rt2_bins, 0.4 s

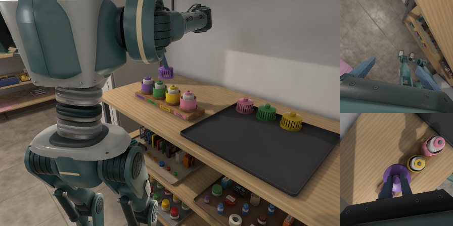R 544 -164 200, 8 -29 -96, -96 -28 1, 21. L 302 284 257, 0 0 -100, 0 -100 0, 110. Base. Camera -576 -379 502, 88 16 -45, 16 -99 -2

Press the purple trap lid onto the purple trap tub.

0 156 196 131 128 128 128 252 128 128 128 128 128 128 0 128 128 128
